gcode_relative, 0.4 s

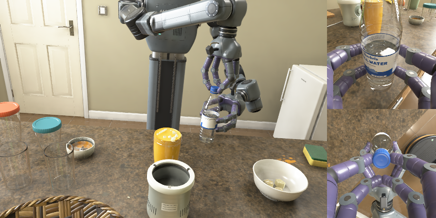R 677 178 217, 0 0 -100, -73 -69 0, 24, tips 22 -22 175, 22 22 175, -22 6 175, -22 -6 175. L 682 169 80, 67 -69 -28, -72 -70 0, 54, tips 22 35 175, 22 -39 175, -22 -35 175, -22 32 175. Camera 1575 -28 530, -91 1 -42, -2 100 6

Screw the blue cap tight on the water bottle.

T1 G91 G1 X14.7 Y4.2 Z-0.6 A-0.1 B0.0 C-43.8 S9.2
T2 G91 G1 X0.0 Y0.0 Z0.0 A0.0 B0.0 C0.0 S39.6
